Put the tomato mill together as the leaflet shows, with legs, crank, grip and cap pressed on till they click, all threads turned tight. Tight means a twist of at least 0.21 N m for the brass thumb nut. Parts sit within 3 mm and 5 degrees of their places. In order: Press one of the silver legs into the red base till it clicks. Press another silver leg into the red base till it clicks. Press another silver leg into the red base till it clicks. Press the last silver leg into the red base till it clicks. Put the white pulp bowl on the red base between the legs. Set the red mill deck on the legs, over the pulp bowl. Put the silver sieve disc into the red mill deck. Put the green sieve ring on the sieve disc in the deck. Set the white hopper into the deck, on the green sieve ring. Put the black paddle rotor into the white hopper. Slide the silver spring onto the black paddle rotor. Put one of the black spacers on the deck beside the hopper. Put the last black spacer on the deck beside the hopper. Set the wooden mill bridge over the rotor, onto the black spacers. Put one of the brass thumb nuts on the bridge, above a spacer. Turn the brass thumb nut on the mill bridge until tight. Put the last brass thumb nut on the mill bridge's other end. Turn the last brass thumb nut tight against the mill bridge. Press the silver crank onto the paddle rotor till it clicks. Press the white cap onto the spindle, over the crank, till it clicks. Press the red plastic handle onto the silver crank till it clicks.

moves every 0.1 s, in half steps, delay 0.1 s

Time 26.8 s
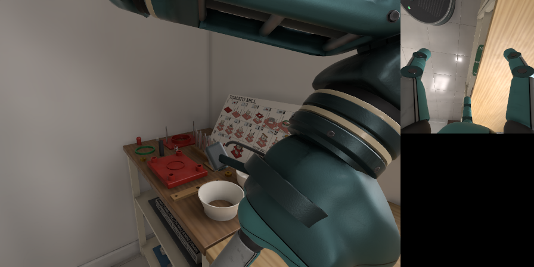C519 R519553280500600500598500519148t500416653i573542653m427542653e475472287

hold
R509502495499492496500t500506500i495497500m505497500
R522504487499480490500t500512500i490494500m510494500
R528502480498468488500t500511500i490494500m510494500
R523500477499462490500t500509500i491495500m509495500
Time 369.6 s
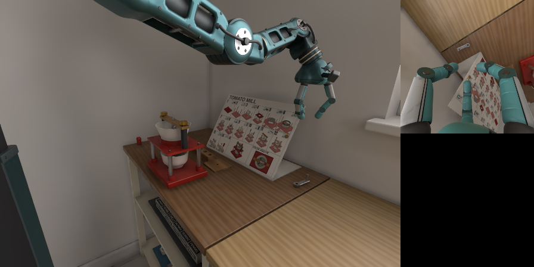C519 R585542408501600503411500546042t500471653i526515653m475515653e516495375

R500546500e500548498
R500546500e500548498
R500546500e500548498
R500546500e500548498
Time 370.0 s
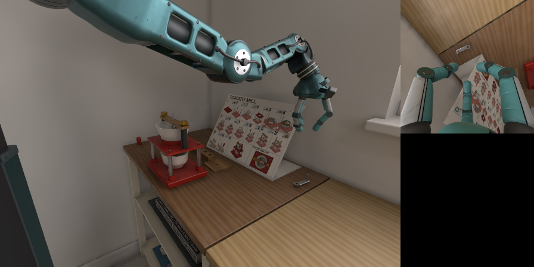C519 R585551408501600503411500546042t500471653i526515653m475515653e516502375

R500546500e500548498
R500546500e500548498
R502546500e500548498
R502544500e500546498
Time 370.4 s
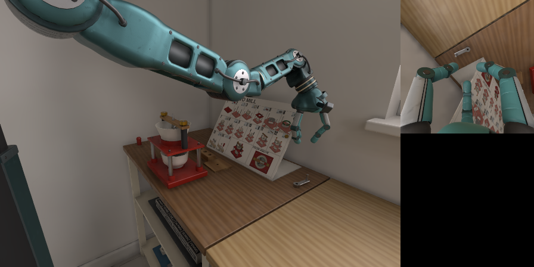C519 R585562408501600503411500546042t500471653i526515653m475515653e516515375

R500544500e500548500
R500546500e498548498
R500548500e498548498
R500548500e498548498
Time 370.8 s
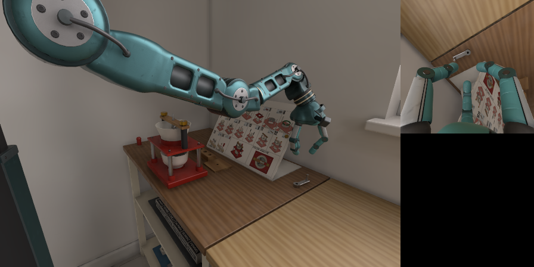C519 R585572408501600503411500546042t500471653i526515653m475515653e516524375

R500544500e498548500
R500544500e500548500
R500544500e500548500
R500546500e500548500
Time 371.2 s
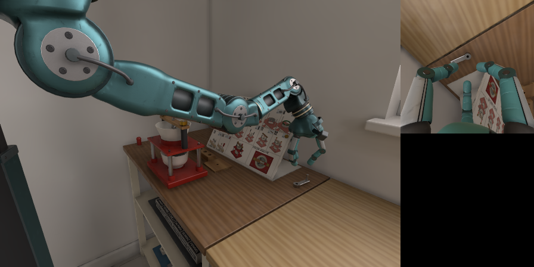C519 R585580408501600503411500546042t500471653i526515653m475515653e516532375

R500542500e500546500
R500534500e500544500
R500524500e500534500
R500514500
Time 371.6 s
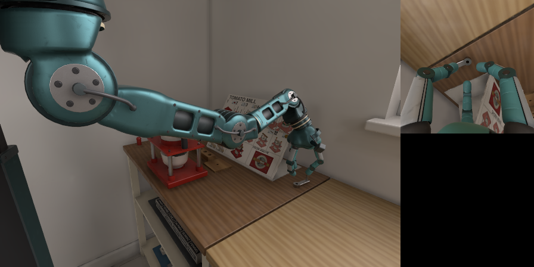C519 R585589408501600503411500546042t500471653i526515653m475515653e516542375

R500506500
hold
hold
hold
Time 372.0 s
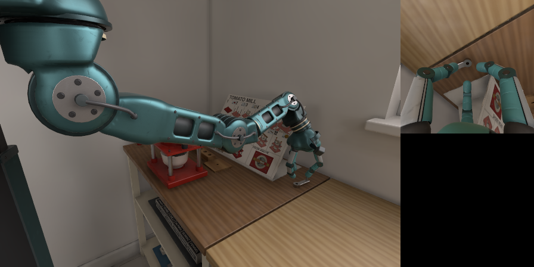C519 R585591408501600503411500546042t500471653i526515653m475515653e516544375

R500512500
R500524498502498498500
R500540498
R502550498t500503500i497498500m504498500
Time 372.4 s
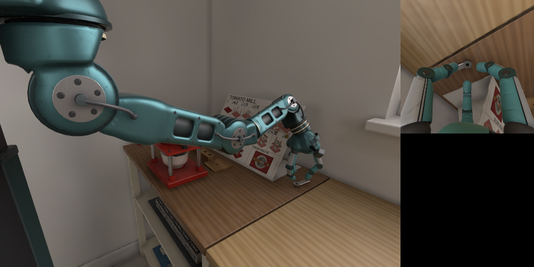C519 R585593408502600503411500546042t500471653i526515653m475515653e516545375

R502544498t500505500i495497500m506497500
R500530500t500505500
R500514500t500505500i495497500m506497500
Rt500505500i495497500m506497500
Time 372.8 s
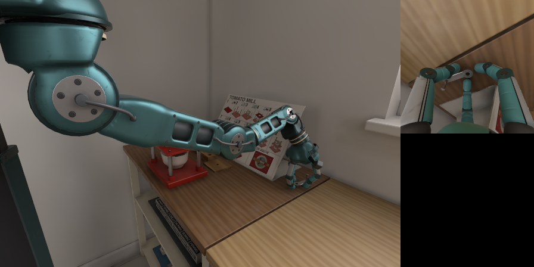C519 R585602408502600504411500545032t500476653i522512653m480512653e515547374

Rt500505500i495497500m506497499
Rt500505500i495497500m506497499
Rt500505500i495497500m506497499
Rt500501500m501500500
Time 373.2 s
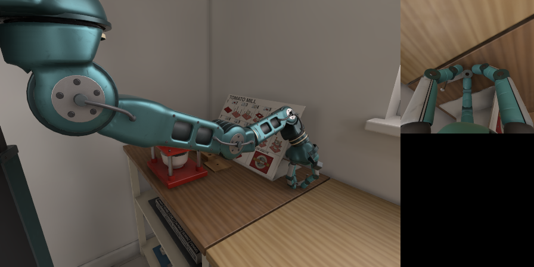C519 R585602408502600504411500545020t500481653i517510653m485508653e515547374

Rt500505497i494497497m506496496
Rt500513493i485491491m516490490
Rt500520489i476486484m525485483
Rt500521489i475486483m527485481
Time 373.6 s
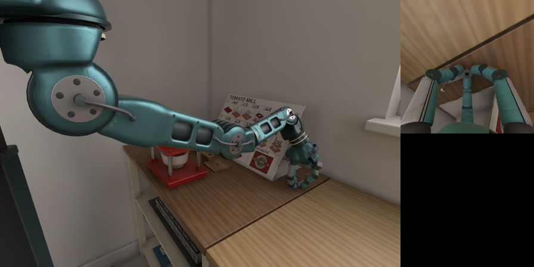C519 R585602408502600504411500546016t500483652i514508652m487508652e515547374

R500490500
R500476500
R500468500
R500468500
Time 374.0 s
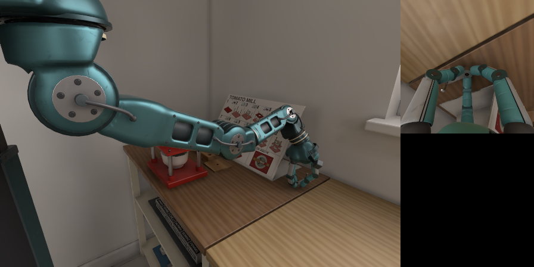C519 R585599408502600504411500545015t500484652i514508651m487508652e515547374

R500480500
hold
hold
hold
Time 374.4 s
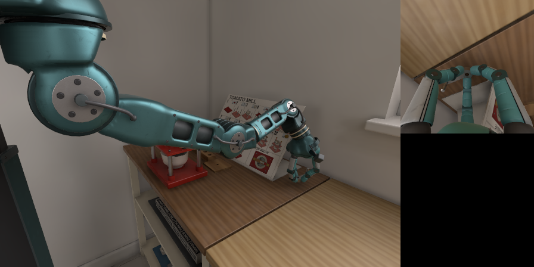C519 R585596408502600504411500545015t500484652i514508651m487508652e516547374

R500494500
R500488500e500488500
R500480500e500478500
R500472500e500470500
R498466500e500466500
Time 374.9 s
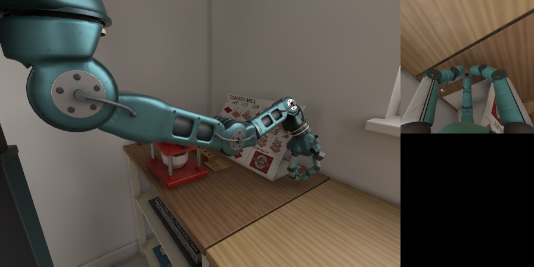C519 R585594408502600504411500545015t500484652i514508651m487508652e516544374

R498458500e500458500
R500452500e500454500
R500446500e502452500
R500442500e502452502
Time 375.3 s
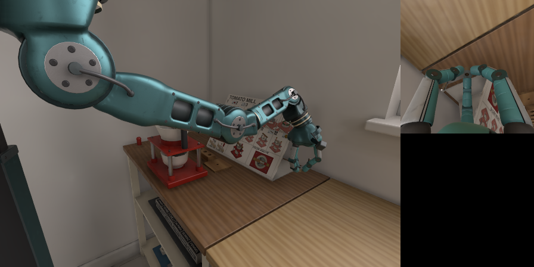C519 R585584408502600504411500545015t500484652i514508651m487508652e516533375

R500448500e500454500
R500456500e500456500
R500458498i476487484m526484481e500456500
R500454500e500454500
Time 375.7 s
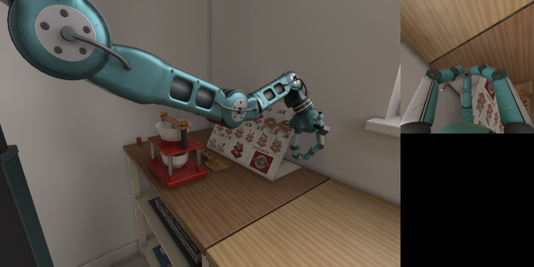C519 R585574408502600504411500545015t500484652i514508651m487508652e516526375

R500452500e500454500
R500452500e500454500
R500456500e500456500
R500456500e500456500
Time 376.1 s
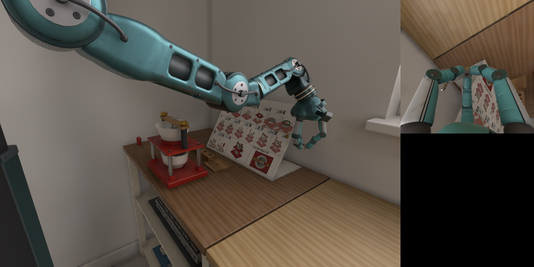C519 R585563408502600504411500545015t500484652i514508651m487508652e516514375

R500458500i476488484m526484481e500456500
R500456500i476488484m526484481e500456500
R500454498i476488484m526484481e500456500
R500452498i476488484m526484481e500456500
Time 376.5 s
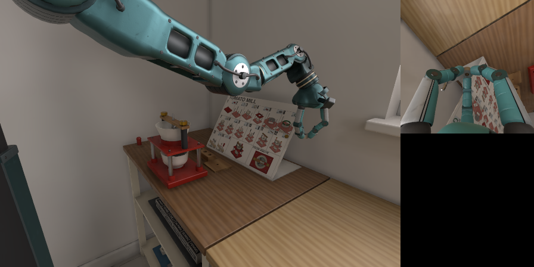C519 R585554408502600504411500545015t500484652i514508651m487508652e516504375

R500456500i476488484m526484481e500454500
R500454500i476488484m526484481e500454502
R500456500i476488484m526484481e500456500
R500456500i476488485m526484481e500456500
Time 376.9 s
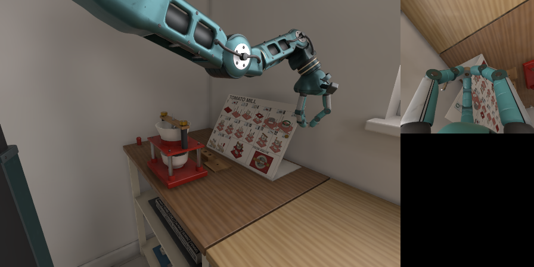C519 R585544408502600504411500545015t500484652i514508651m487508652e516494375

R500456500i476488485m526484481e500454500
R500454500i476488485m526484481e500454500
R500454500i476488485m526484481e500454500
R500454500i476488485m526484481e500456500
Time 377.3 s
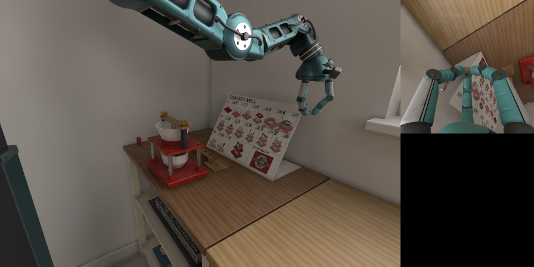C519 R585534408502600504411500545015t500484652i514508651m487508652e516485375

R500454500i476488485m526484481e500458500
R500458500i476488485m526484481e500460500
R500458500i476488485m526484481e500460500
R498460500i476488485m526484481e500460500
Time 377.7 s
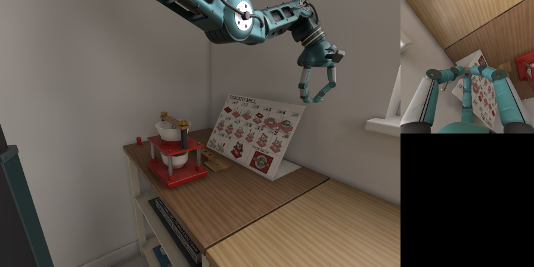C519 R585525408502600504411500545015t500484652i514508651m487508652e516476375

R500462500i476488485m526483481e500458500
R500468500i476488485m526483481e500460500
R500474498i476489485m526483481e500468500
R500484498t499520489i476489485m526483481e500480500
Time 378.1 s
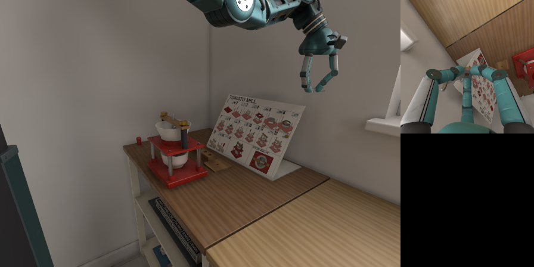C519 R585518408502600504411500545015t500484652i514508651m487508652e516468375

R500492500t499520489i476489485m526483481
Rt499520489i476489485m526483481
Rt499520489i476489485m526483481
Rt499520489i476489485m526483481
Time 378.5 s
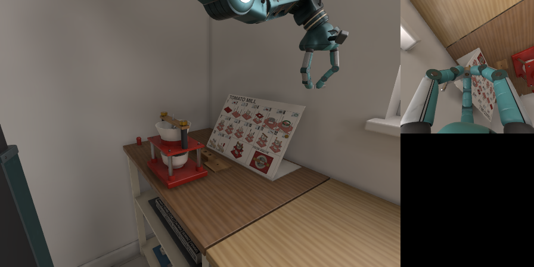C519 R585516408502600504411500545015t500484652i514508651m487507652e516467374

Rt499520489i476489485m526483481
Rt499520489i476489485m526483481
R490500501t499520489i476489485m526483481
R478502505500498500500t499520489i476489485m526483481
R455508512500494500500t499520489i476489485m526483481
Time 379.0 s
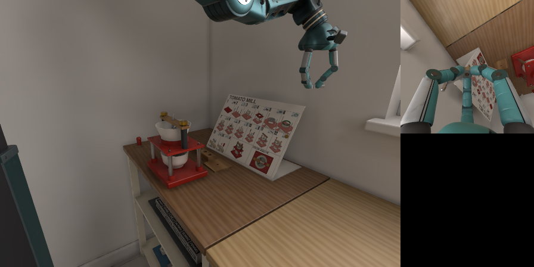C519 R584516408502600504411500545015t500484652i514508651m487507652e515467375

R432512520500490500500t499520489i476489485m526483481
R411516529500488500500t499520489i476489485m526483481
R399516530500486500500t499520489i476489485m526483481
R395518531500484500500t499520489i476489485m526483480
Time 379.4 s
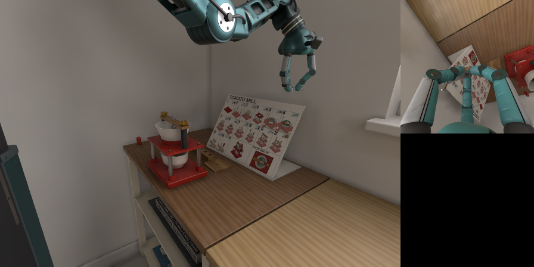C519 R566520414502600504407500537015t500484652i514508651m487507652e503483375

R395518531500484500500t499520489i476489485m526483480
R397518530500486502500t499520489i476489485m526483480
R397518530500486502500t499520489i476489485m526483480
R396518533500486502500t499520489i476489485m526483480
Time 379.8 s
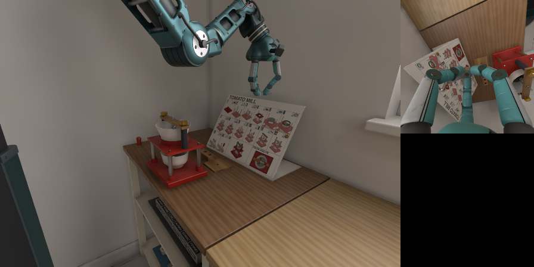C519 R543524421502600505404500527015t500484652i514508651m487507652e489493375

R396518533500486500500t499520489i476489485m526483480
R396518533500486500500t499520489i476489485m526483480
R395518531500484502500t499520489i476489485m526483480
R397518530500484502500t499520489i476489485m526483480
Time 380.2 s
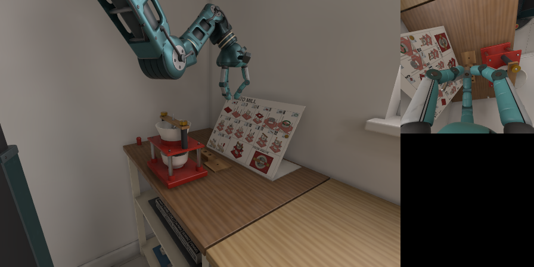C519 R521528428501600505401501516015t500484652i514508651m487507652e477499375

R397518530500486500500t499520489i476489485m526483480
R397518532500486500500t499520489i476489485m526483480
R396518533500486502500t499520489i476489485m526483480
R395518531500486502500t499520489i476489485m526483480
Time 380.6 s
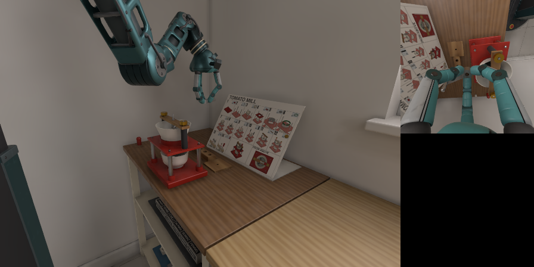C519 R499532435501600505400501506015t500484652i514508651m487507652e466502375

R395518531500484500500t499520489i476489485m526483480
R403518530502486500500t499520489i476489485m526482480
R411516527502488502500t499520489i476489485m526482480
R436516519500490502500t499520489i476489486m526482480
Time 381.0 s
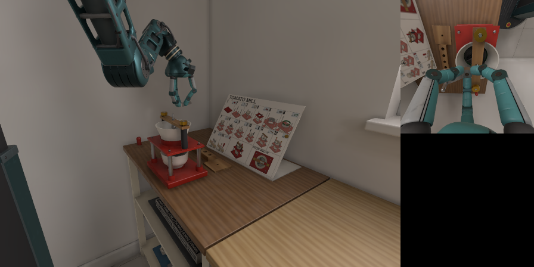C519 R478536441501600506400501495015t500484652i514508651m487507652e456502376

R465518511t499520489i476490486m526482480
R488514504t499520489i476490485m526482479
R498506500t499520489i476489485m526482479
Rt499520489i476489485m526482479
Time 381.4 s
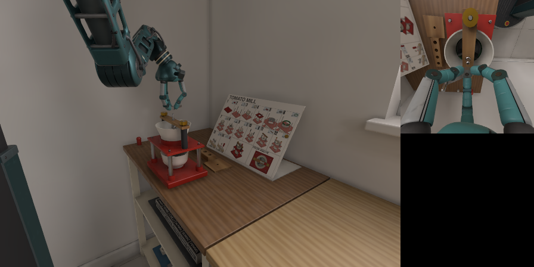C519 R473538443500600505400500493015t500484652i514508651m487507652e454502376

Rt499520489i476489485m525483480
Rt499520489i476489485m525483481
Rt499520489i476489485m525483481
Rt499520489i476490485m525483480
Rt499520489i476490485m525483480
Rt499520489i476490485m525483480
R503502495t499520489i476490486m525483481
R507506489500500498500t499520489i476490486m525483481
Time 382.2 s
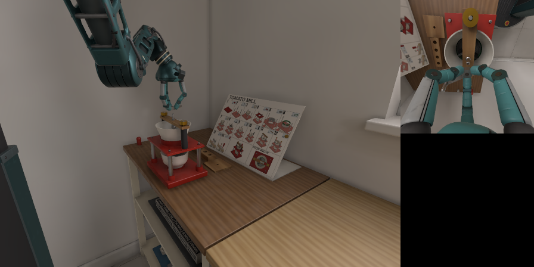C519 R473538443500600505400500493015t500484652i514508651m487507652e454503376

R508512487t499520489i476490486m525483481
R505518491500502498500t499520489i476490486m525483481
R502520498t499520489i477490486m525483481
R500520500t499520489i477490486m525483481
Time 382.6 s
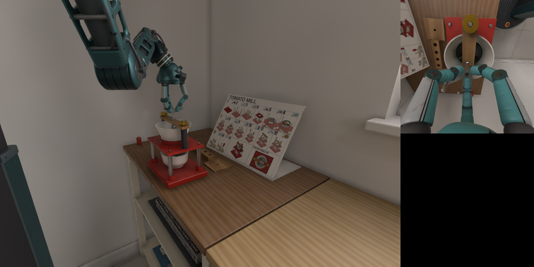C519 R475542441501600505400501494015t500484652i514508651m487507652e454504374

R500514500t499520489i477490486m525483481
Rt499520489i477490486m525483481
Rt499520489i477490486m525483481
Rt499520489i477490486m525483481
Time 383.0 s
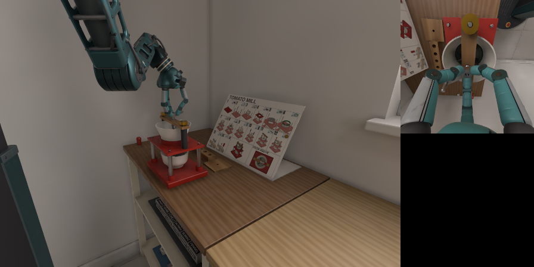C519 R475544441501600505400501494015t500484652i514508651m487507652e454504373

Rt499521489i475489485m527482479
Rt499531479i465482471m537476464
Rt499534476i462480466m539475459
R500506500t499534476i462480466m539475459
R500516500t499534476i462481467m539475460
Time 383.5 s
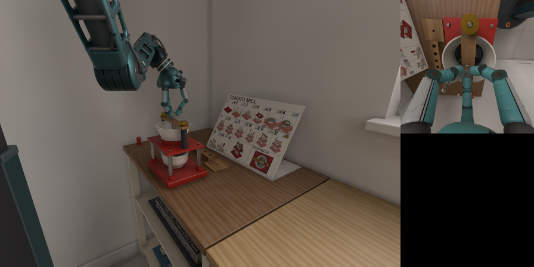C519 R475544441501600505400501494013t500484652i513508651m488507651e454504373

R500526500498500500500t499534476i463481468m539475460
R500528498t499534476i463481468m539475460
R500526498498500500500t499534476i463481468m539475460
R501536496496500501500t499534476i463481468m538475461
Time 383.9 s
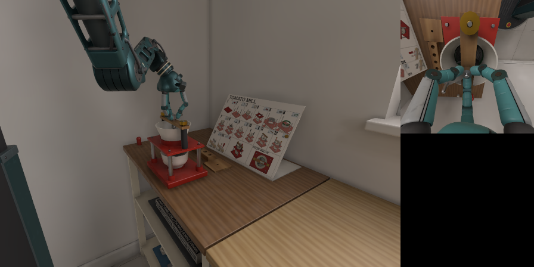C519 R474547441502600505400502494013t500484651i513508650m488507651e454504373

R502536498i462478465m539478462
hold
R502526498
R502514498
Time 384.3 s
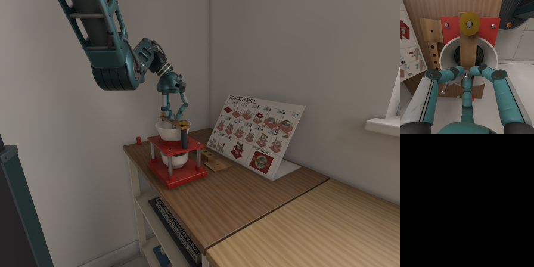C519 R474548441502600505400502494013t500484651i513507650m488507651e454504373

R502502500498500502500
R502492500
R502490500502500500500
R500490500
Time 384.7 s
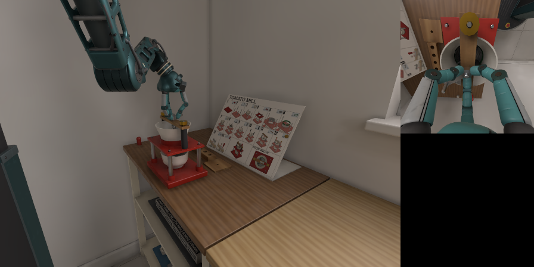C519 R475547441501600504400501494013t500484651i513507650m488507651e454505373

hold
hold
R502498502t500531479i465480469m536479467
R502500502t500515492i482490489m519489488
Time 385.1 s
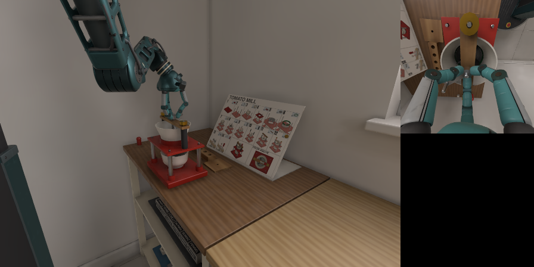C519 R475547441501600505400502494013t500484651i513508650m488507651e454505373

R500500500t500499500i499500500m500500501
Rt500499500i501500500m499500500
R502502500t500499500i501501500m499500500
R502500500t500499499i501501499m499500498
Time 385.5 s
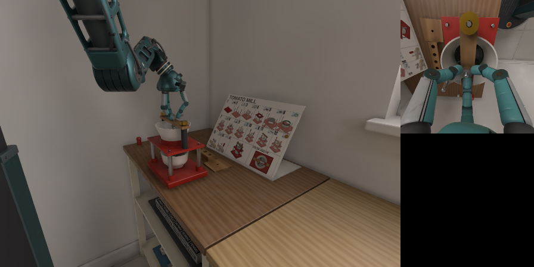C519 R475547441501600505400502494019t500481652i515509652m486508652e454505373

R500488500t500497500i502501500m498501499
R500474498t500492500i507504500m491505499
R502456498t500493501i508504501m491505501
R505448491i506503501
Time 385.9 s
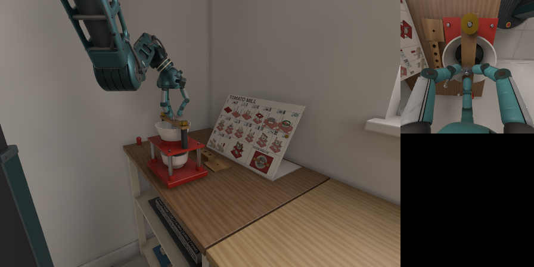C519 R475543441501600505400502494029t500476652i519511651m481511651e454504373

R518466467498504500500
R534494439498510500500
R545510419498514500500
R550514410500516500500
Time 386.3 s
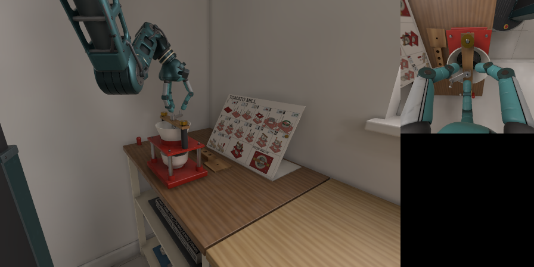C519 R481538430502600504400502500037t500473652i523513652m477514652e457508367

R550516408500516500500
R550518408498514500500
R550518408498514500500
R550516408500516498500
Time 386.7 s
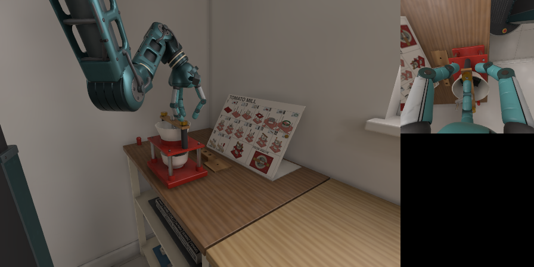C519 R491542410502600504401501511037t500473652i523513652m477514652e459514352

R550516410500516498500
R550516408498516498500
R550516410498516500500
R550516410498514500500
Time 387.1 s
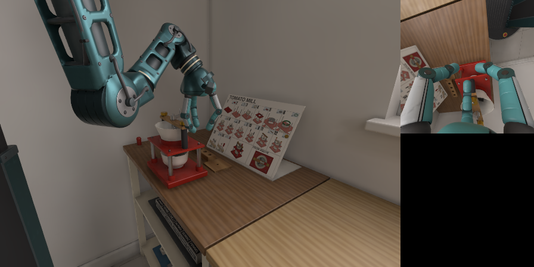C519 R502545390502600504403501523037t500473652i523513652m477514652e458517339

R550516410500514498500
R550516408500516498500
R550516410498516498500
R550516408498516498500
